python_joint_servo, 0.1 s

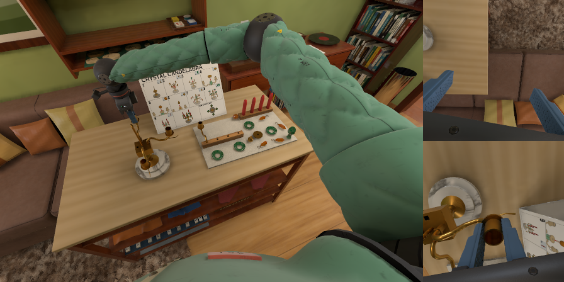R joints 93 4 -103 87 -87 79 -21, 726 194 211, 0 -1 -100, 97 23 0, 24. L joints 21 110 -8 110 114 -95 16, 539 598 556, 0 0 -100, 0 100 0, 110. Torso joints 748. Base. Head -9 50. Camera 138 -62 707, 63 -8 -78, -16 -99 -3
right.servo_j([1.630, 0.063, -1.805, 1.510, -1.514, 1.386, -0.372])
right.gripper.move(0.024)
left.servo_j([0.364, 1.914, -0.144, 1.919, 1.985, -1.661, 0.287])
left.gripper.move(0.110)
torso.move(0.748)
base.move(0.000, 0.000, 0.000)
head.move(-0.163, 0.875)

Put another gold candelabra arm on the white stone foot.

right.servo_j([1.618, 0.062, -1.813, 1.508, -1.527, 1.374, -0.370])
right.gripper.move(0.000)
left.servo_j([0.375, 1.915, -0.154, 1.918, 1.985, -1.662, 0.285])
